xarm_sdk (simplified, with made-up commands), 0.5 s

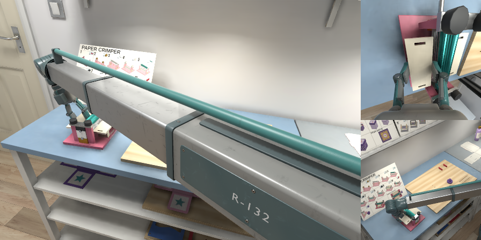R 819 -537 59, -36 -3 -93, -93 -7 36, 50. Base. Camera 279 109 529, 17 -84 -52, -97 -23 5
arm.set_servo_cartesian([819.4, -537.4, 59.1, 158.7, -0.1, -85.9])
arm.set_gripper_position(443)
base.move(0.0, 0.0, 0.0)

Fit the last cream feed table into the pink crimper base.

arm.set_servo_cartesian([817.4, -537.9, 52.8, 162.0, -0.2, -85.9])
arm.set_gripper_position(356)
base.move(0.1, 0.0, 0.0)
